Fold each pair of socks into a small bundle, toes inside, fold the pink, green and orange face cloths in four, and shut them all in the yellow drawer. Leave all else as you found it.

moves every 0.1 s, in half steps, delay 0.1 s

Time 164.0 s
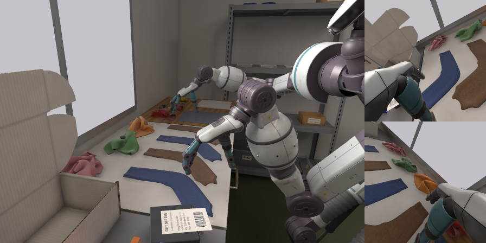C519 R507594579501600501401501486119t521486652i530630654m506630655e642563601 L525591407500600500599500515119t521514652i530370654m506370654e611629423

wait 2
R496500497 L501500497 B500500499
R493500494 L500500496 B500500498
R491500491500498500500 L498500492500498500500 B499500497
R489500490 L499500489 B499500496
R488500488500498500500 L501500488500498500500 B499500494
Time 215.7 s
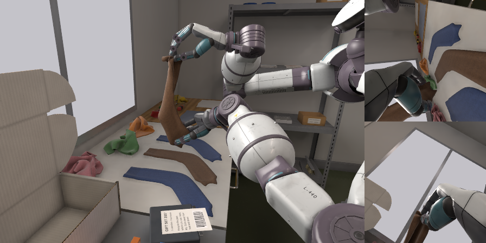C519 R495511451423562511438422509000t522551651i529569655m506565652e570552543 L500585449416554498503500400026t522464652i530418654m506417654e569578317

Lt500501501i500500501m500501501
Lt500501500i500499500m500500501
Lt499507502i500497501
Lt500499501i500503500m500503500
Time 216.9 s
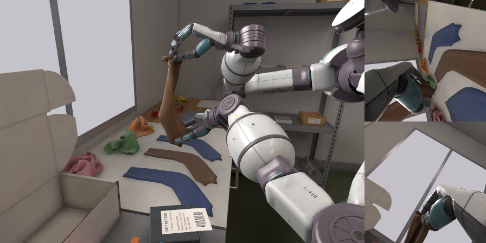C519 R495511451423562511438422509000t522551651i529569655m506565652e570552543 L500585449416554498503500400018t522461653i530422655m506422654e569578317

Lt500496500i500504500m500504500
Lt500495499i500505499
Lt499500500i500502500
Lt500498500i500504500m500503500
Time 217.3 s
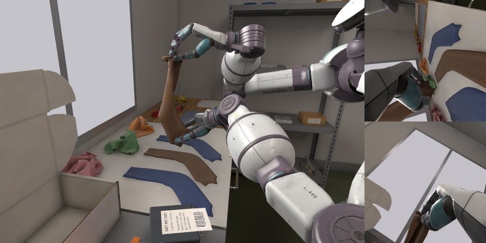C519 R495511451423562511438422509000t522551651i529569655m506565652e570552543 L500585449416554498503500400009t522456653i530428654m506426654e569578317

Lt500497500i500505500m500505500
Lt500496500i500506500m500505500
Lt500496500i500506500m500505500
Lt500496500i500506500m500505500
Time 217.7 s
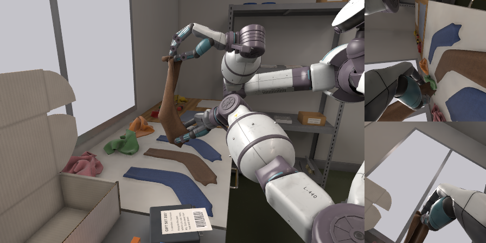C519 R495511451423562511438422509000t522551651i529569655m506565652e570552543 L500585449416554498503500400001t522454653i530433655m506432655e569578317

Lt500496500i500506499m500505500
Lt500494500m500505500
Lt500496499i500505498m500501499
Lt501485495i499513495m500504497
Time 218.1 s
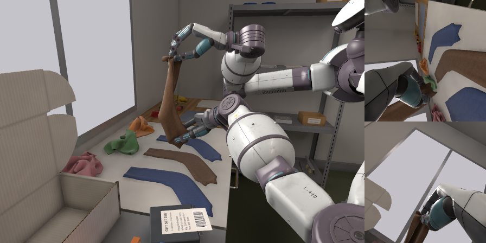C519 R495511451423562511438422509000t522551651i529569655m506565652e570552543 L500585449416554498503500400000t521453654i530435656m506437654e569578317

Lt503475490i499519492m501508496
Lt504470488i498523491m501510496
hold
hold
hold
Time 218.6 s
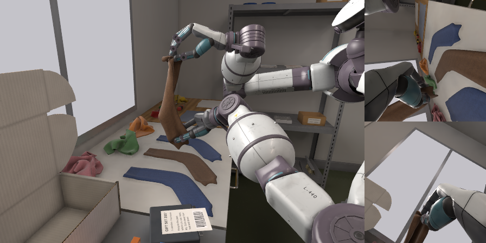C519 R495511451423562511438422509000t522551651i529569655m506565652e570552543 L500585449416554498503500400000t521452654i534438655m506438654e569578317

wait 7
R497506511499500496500 L502500499
R493514527498502492500 L504498501
R489524544499502488500 L509498502499500498500
R489530553498502486500 L511496503500502494500
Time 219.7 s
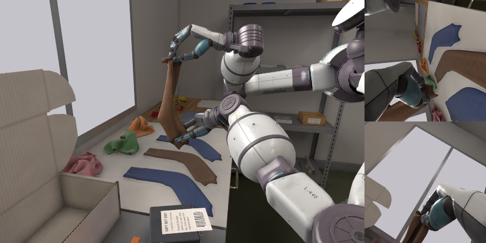C519 R494514455426566511435425510000t522551651i529569655m506565652e571554545 L500584449416555498503500400000t521452654i534438655m506438654e569578317

R488532557498502484500e524510537 L515494502500502492500
R488534557497504482500e524510535 L515492502500502492500
R488534555497504482500e523510533 L517494502500502492500
R489538554497504482500e523512531 L517494502499502490500
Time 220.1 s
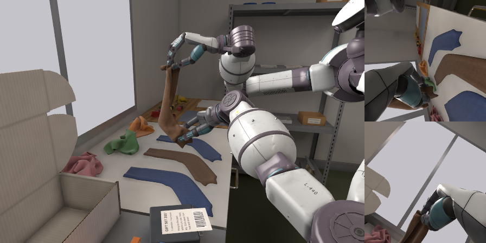C519 R492522468435575511426434513000t522551651i529569655m506565652e576556552 L504583450420560499501500400000t521452654i534438655m506439654e568576317

R491538552497502482500e523510531 L519492503501502487500
R491538552497502482500 L521490503501502487500
R493540552497504480500 L524490504500502485500
R493542552497504480500 L524490504498504486500
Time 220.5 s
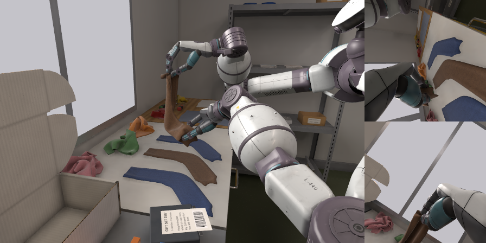C519 R491530478446583511418445516000t522551651i529569655m506565652e581559558 L509582450426567501500500400000t521452654i534438655m506439654e566574317

R491542552495504481500 L526490506500504484500
R491544552495504481500e524510527 L529488507499504482500
R491546554497504480500 L533486508500506477500
R493546553497504480500 L535484507500508477500
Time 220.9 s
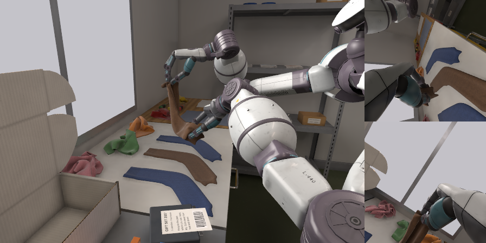C519 R490538487456589510413455519000t522551651i529569655m506565652e585561563 L514580452433574503496500400000t521452654i534438655m506439654e564571318

R495548551497502480500 L537484507500508475500
R494548547495502481500 L537486509497508474500
R495548543495502481500 L538486511497508472500
R496550538495502481500 L536488509497508472500
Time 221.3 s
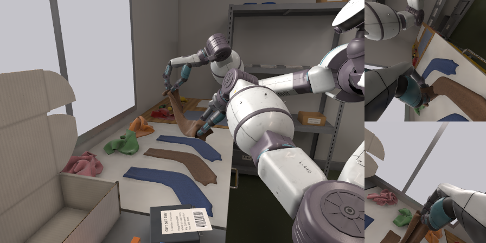C519 R490548497468595507408468522000t522551651i529569655m506565652e590565567 L523578453447585505491500400000t521452654i534438655m506439654e561568320

R498550532497502480500e516510514 L534490510497508472500
R500548525497502482500e513506511 L529492509495508472500
R502548522497502482500 L530494511495508472500
R504552522495500483500 L528494511494510470500
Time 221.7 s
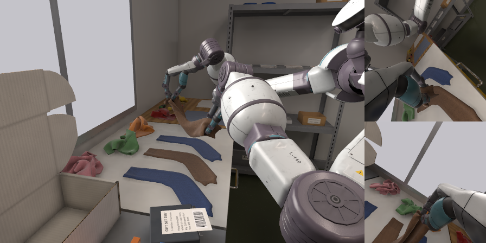C519 R491558502481598505405480524000t522551651i529569655m506565652e593566569 L530576455464593505485500401000t521452654i534438655m506439654e557566324

R504552522495500483500 L528496511494510469500
R505552519495500483500 L528494511493510467500
R505550513495500483500 L526496512493510467500
R506550509496500485500 L524496512494510469500
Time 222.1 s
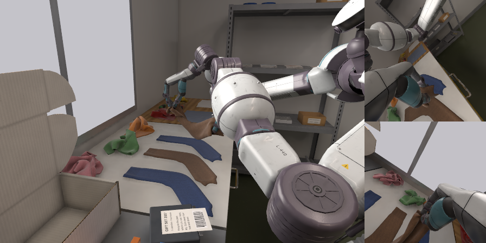C519 R492569506493600501403493524000t522551651i529569655m506565652e595570569 L537575457485599503478500402000t521452654i534438655m506439654e553566330

R506540507499500488500 L519500509495510472500
R503528503499500490500 L514500507495506481500
R502514501 L509500502497504488500
hold
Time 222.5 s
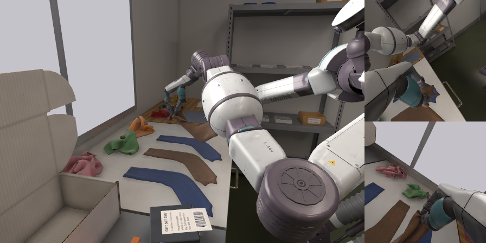C519 R494576507500600500403500524000t522551651i529569655m506565652e596572569 L540575459500600500473500404000t521452654i534438655m506439654e551567335

hold
hold
hold
hold
hold
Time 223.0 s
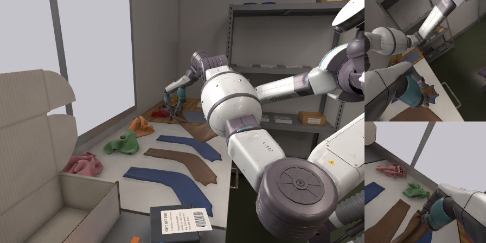C519 R494575507500600500403500524000t522551651i529569655m506565652e596572569 L540575459500600500473500404000t521452654i534438655m506439654e551567335

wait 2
R499510498e503500503 L499508498500502500500
R497520497e505504503 L497518497500506500500
R496532493 L496530493502512499500
R494536491 L494536491502516499500
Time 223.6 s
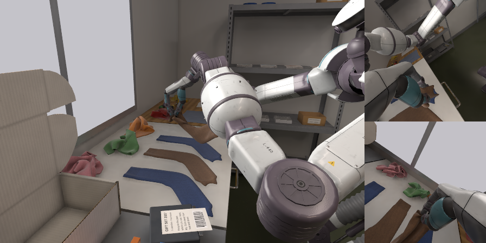C519 R494578507500600500403500524000t522551651i529569655m506565652e596573569 L540578458500600500470500405000t521452654i534438655m506439654e552568334

R493540489 L493540487502516499500
R493538487 L493538487502516499500e510512491
R493538487 L492536486502516499500e510510489
R490536486 L490534484504516499500
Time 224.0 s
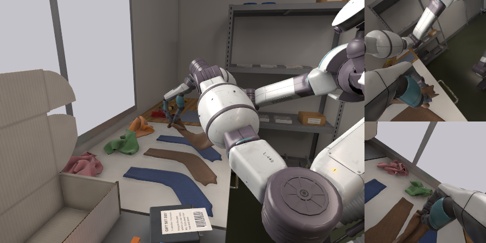C519 R492586504500600500403500524000t522551651i529569655m506565652e597577567 L539585456501600502460502409000t521452654i534438655m506439654e554571333

R488534487498500501500 L489534480503518497500
R485532483 L486532479503518497500
R483532482 L484528477503518497500
R482532478 L481528476505518497500
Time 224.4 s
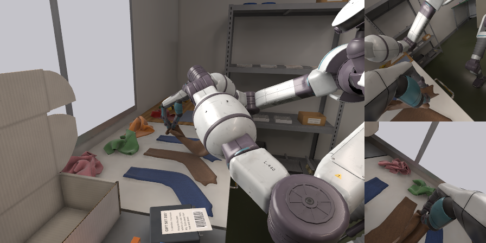C519 R490592501500600500403500524000t522551651i529569655m506565652e596580564 L536592452502600504449505414000t521452654i534438655m506439654e556574331

R480532478 L481528474505518497500
R480530478e489506482 L480528472505518495500
R480528478 L479528475505518495500
R480530480 L479530476505518495500
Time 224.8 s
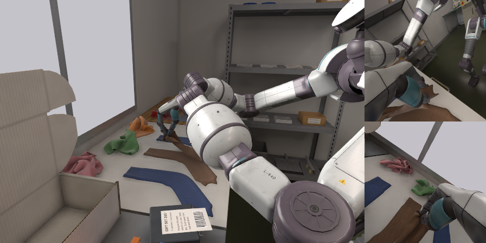C519 R485599497500600500403500524000t522551651i529569655m506565652e594582560 L532598446507599508437511423000t521452654i534438655m506439654e558577330

R480532480 L482532478505516497500
R481532482 L482532480503514497500
R483530482 L482532480503512497500
R483532484 L483532482503512495500
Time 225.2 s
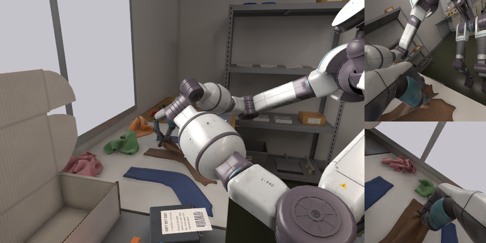C519 R481606493500600500403500524000t522551651i529569655m506565652e592584556 L529605442511599511430515430000t521452654i534438655m506439654e559579331

R483532484 L483534482503512495500
R483532484 L483534484503512495500
R486526487 L486528487503508497500e501502502
R490518492 L491518490501506498500
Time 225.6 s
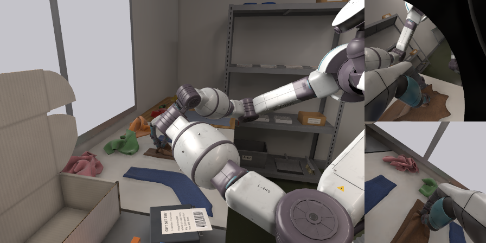C519 R478611490500600500403500524000t522551651i529569655m506565652e591586552 L526610439515598512426519435000t521452654i534438655m506439654e560581332

R495510497 L495508495
hold
hold
L500500500
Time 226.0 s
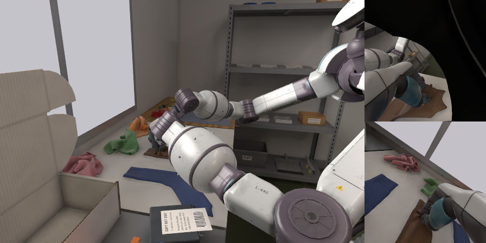C519 R477613490500600500403500524000t522551651i529569655m506565652e591587552 L525612438515598512425520437000t521452654i534438655m506439654e560581332

hold
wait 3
R498502499 L506502490497494505500
R494504500 L512504482494490508500i494518492m500508496
R494504500t502515495i500487495m500499500 L512504484t503478491i495513494m500503497
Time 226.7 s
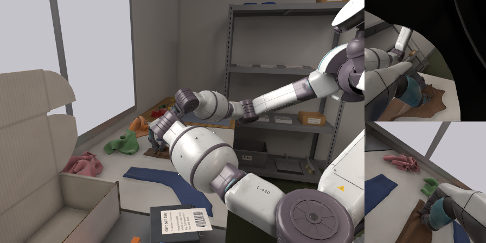C519 R477614490500600500403500524000t522551651i529569655m506565652e591587552 L526613437512599511427516434000t521452654i535439655m506439654e561580329

R494502500t500503499i501495498m500503501 L507500494499496502500t501488497i495504498m500500499
R492502502t500491502i501505500m500509503 L500500500t501500499i495493500m500493500
R491502504t499494502i500502500m500506502 L498498501500500500500t502499500i498497500m500497501
R492500502t500490501i500506500m500506501 Lt503503500i498494499m500495500
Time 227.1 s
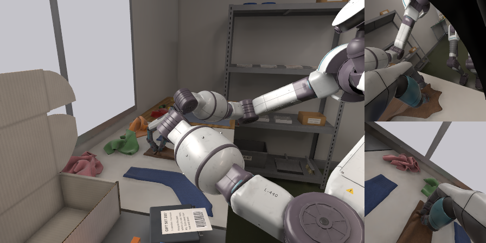C519 R475614490500600500403500524006t521546653i530572654m506572654e590587551 L527613436511599510428515433000t520451653i531433655m506433654e562580328

R494500502t500497500i500502500m500501500 Lt502502500i498497499m500498500
R494498502t500495500i500504500m500504500 L500498500t502505500i498493499m500495500
R492500502t500499500i500501500m500502500e495492503 Lt500502500i500498500m500498500
R492500502t500496500i500504500m500505500 L500496500t500504500i501497500m500496500
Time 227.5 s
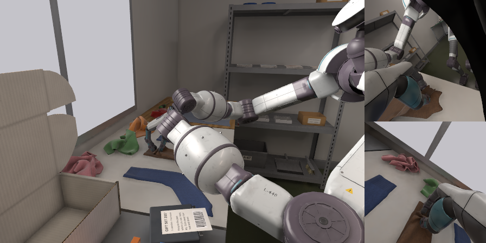C519 R474614490500600500403500524014t521540653i530575654m506575654e590586551 L527612436511599510428515433007t522455653i529427654m506429655e562580328

R493500504t500499500i500502500m500501500
R492498502t500495500i500505500m500504500 L500496500t499505500i501496500m500495500
R492500502t500498500i500502500m500501500 L500498500t500502500i500498501m500498500
R492500500t500495500i500504500m500505500 L500498500t500504500i500496501m500496500
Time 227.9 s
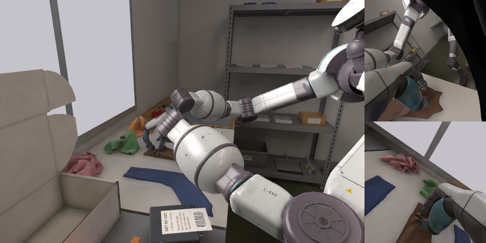C519 R473614491500600500403500524022t521537653i530579654m506579654e589585551 L527612436511599510428515433014t521459653i530424654m506424654e562580328

R492500502t500493500i500506500m500507500 L500498500t500507500i500494500m500494500
Rt500491500i500509500m500510500 L500498500t500510500i500491500m500491500
Rt500490500i500511500m500510500 Lt500511500i500489500m500489500
Lt500511500i500489500m500489500
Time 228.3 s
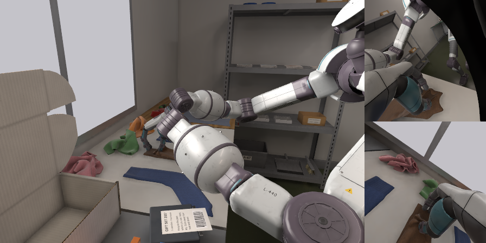C519 R472614491500600500403500524041t521528653i530589654m506589654e588585550 L527611436511599510428515433033t521469653i530415655m505415654e562580328

Li500492500m500492500
hold
hold
R499480498 L500480500498494501500
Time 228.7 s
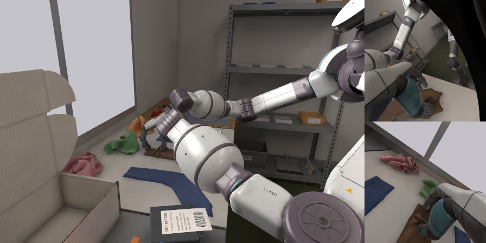C519 R472614491500600500403500524048t521524653i530593654m506592654e588585550 L527611436511599510428515433048t521476653i530407655m505407654e562580328

R498460499t500499500m500501500 L500460500497486503500t500501500
R496436499 L501438498495478505500
R497434497 L502436493495472505500
R496444491 L499448490497470503500e509468464
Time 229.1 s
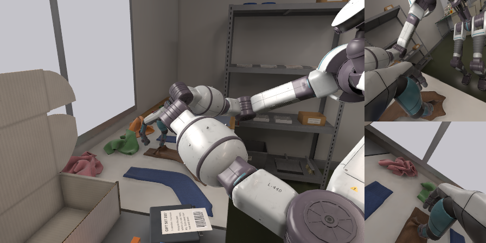C519 R471604491500600500403500524049t521523653i530593654m506593654e586581550 L527601436507599508437511423049t521477653i530407655m505407654e562576324

R496468485m500499500 L498468484496468501500
R492484471 L493484473496468501500
R489488459t500501500i500499500 L490488463498466501500
R487490443e472486464 L489490451498466501500
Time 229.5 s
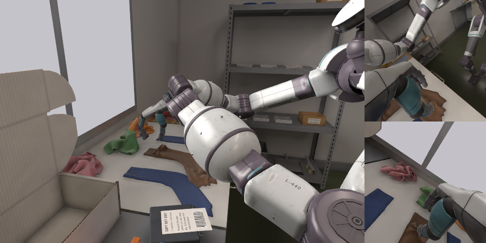C519 R469599485500600499403500524049t521523653i530593654m506592654e582579546 L525596431504600507456508411049t521477653i530407655m505407654e566571316

R485490436m500499500 L487492443498466501500
R484492430t501503500i500499500 L484492438499468502500
R483494428t500501500 L483494436499466502500
R484496430t500503500i500499500m500499500 L486496438499466502500
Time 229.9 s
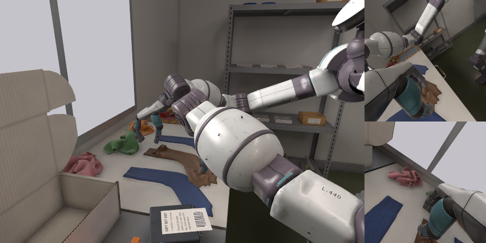C519 R466597472500600500403500524046t521525653i530592654m506592654e576577536 L522595419502600506478506403049t521477653i530407655m505407654e575566303

R485498436t500499500 L486498440498466501500
R487502441t500499500 L487504443498468501500
R488506445e482492461 L485508444498468501500t500499500i500501500
R491512449501500502500 L486516446498466501500m500501500
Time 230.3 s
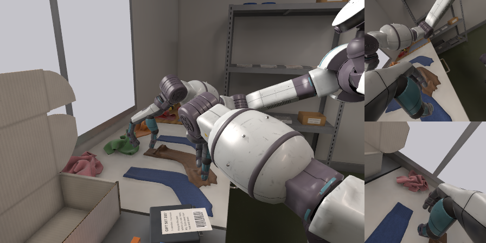C519 R463597460500600500403500524046t521525653i530591654m506591654e571575527 L519595407500600504501504400049t521477653i530407655m505407654e585560293

R489518451 L486522446498466501500
R491526449501500504500 L488528445498466501500e551460458
R491526451 L488532445498468501500
R494524462 L488528456500474500500
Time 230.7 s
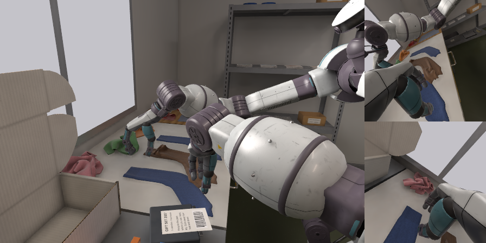C519 R461602450499600501403499524046t521525653i530591654m506591654e569576519 L516600396500600503524503403047t521476653i530408655m505408654e595553285

R495518474501500502500m500501500 L492522469500482500500
R497510488 L496512485
L498504494
R500500500
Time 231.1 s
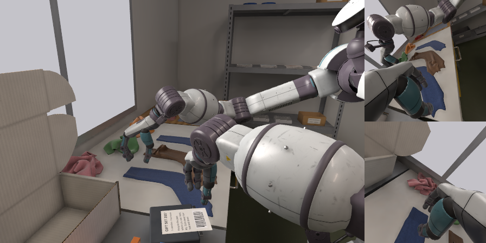C519 R461604446498600501403498524046t521525653i530591654m506592654e569577516 L515603392500600503532503405047t521476653i530408655m505408654e598550283

hold
L500500500500498500500
hold
hold
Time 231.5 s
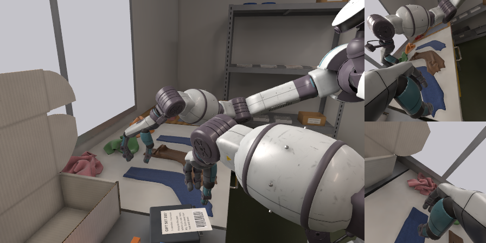C519 R461604446498600501403498524046t521525653i530591654m506592654e569577516 L515603392499600503533503405047t521476653i530408655m505408654e598550283

hold
R496508499t500501500 L502508501t500499500i500501500
R494516500t501506500i500498500m500498500 L505518503t500495499i500504499m500502499
R489526499t500501500i500500501m500499500 L507528502t500499500i500502500m500501500
R487530499t500503500i500497500m500496500 L507532504t500497500i500504500m500504500
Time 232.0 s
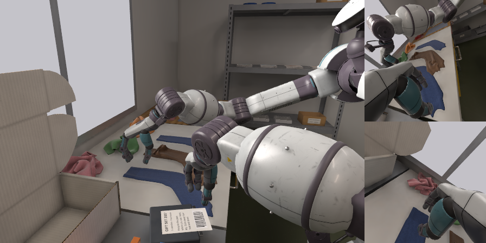C519 R460606446498600501403498524042t522527653i530590654m506591654e569578515 L516605392499600503532503405043t521473653i530411654m505409654e598551283

R490532501i500499500m500499500 L507532504t500497501m500504501
R494528500t500508499i500495499m500498500 L507528502i500504500m500504500
R496524501t500501500i500499500 L504522501t500498500m500501500
R498520499t500501500e502504501 L502520501498500501500t501491498i500507499m500503499
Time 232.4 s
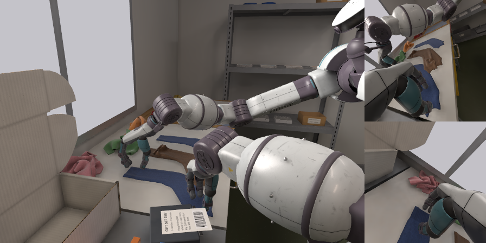C519 R458612446498600501403498524035t521532653i530587654m506588654e570580514 L517611393500600503532503405036t522471654i530414655m506413654e599552283

R498516499t501507498i500495499m500497499e501500504 L502518501t500498499i500501500m500501500
R498514499t500499500i500499500m500499500 L500516500t500501500i500498500
R498512501t500500501 L500512500
R500512500t500505500i500497500m500498500 L500510500
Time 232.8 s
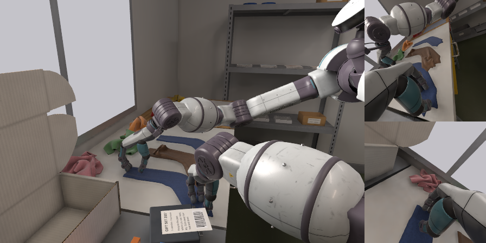C519 R457616446498600501403498524033t522532653i530585654m506587654e570580514 L518615393499600502532502405033t522469653i530415654m506414654e599553283

R500508500t500498500i500501500m500501500
Ri500500501m500499500
L500504500
hold
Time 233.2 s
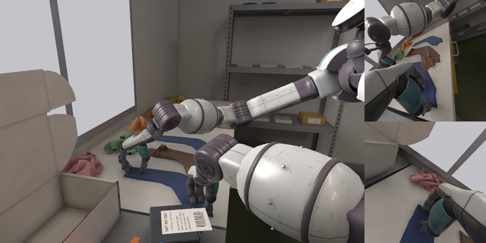C519 R457617446498600501403498524033t522532653i530585655m506586654e570581514 L518615393499600502532502405034t522469653i530415654m506414654e599554283

Rt500498501 Lm500501500
Lt500501501
hold
Ri500498499
R500504500t500501499i500497499 L500506500t500499500
R502506499t500506499i500495499m500499500 L499506502t500492498i500504499m500502499
R504506499t501514497i500491498m500497499 L499508504t501484496i500510498m500505499
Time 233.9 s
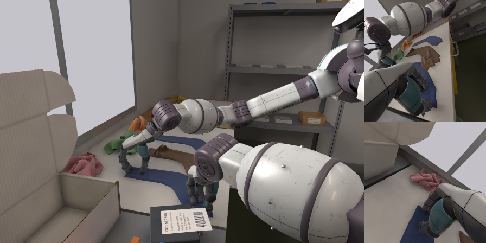C519 R458617446498600501403498524032t521531653i530583654m506585654e570581514 L518615393499600502532502405033t521468653i530415654m506415654e599554283

R504506499t502521494i500487496m500494498 L498506507t502476493i500515496m501508498
R504504499t502523493i500486496m500492498 L497504505t502479494i500513497m501508498
R506502498i500490497m500493498 L497502505i500510497m500506498
R506500498i500493498m500495499 L499502504t501492497i500507498m500505499
